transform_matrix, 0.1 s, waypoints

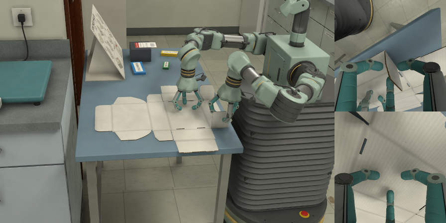R 514 82 16, -1 0 -100, 1 100 0, 51, tips 0 -34 135, 29 17 135, -29 17 135. L 399 235 44, 17 -1 -98, 1 100 0, 34, tips 0 25 132, 22 -13 133, -22 -13 133. Base. Camera 852 1621 867, -14 -86 -49, -99 15 3
right matrix: -1.000 0.011 -0.005 0.514 0.011 1.000 -0.002 0.082 0.005 -0.002 -1.000 0.016; gripper: 0.051; thumb: 0.000 -0.034 0.135; index: 0.029 0.017 0.135; middle: -0.029 0.017 0.135
left matrix: -0.985 0.015 0.174 0.399 0.014 1.000 -0.006 0.235 -0.174 -0.003 -0.985 0.044; gripper: 0.034; thumb: 0.000 0.025 0.132; index: 0.022 -0.013 0.133; middle: -0.022 -0.013 0.133
base: 0.000 0.000 0.000

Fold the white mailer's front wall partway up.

right matrix: -1.000 0.010 -0.001 0.515 0.010 1.000 0.000 0.082 0.001 0.000 -1.000 0.016; gripper: 0.052; thumb: 0.000 -0.034 0.136; index: 0.029 0.017 0.134; middle: -0.029 0.017 0.134
left matrix: -0.985 0.017 0.170 0.400 0.016 1.000 -0.011 0.235 -0.170 -0.009 -0.985 0.044
base: 0.000 0.000 -0.001
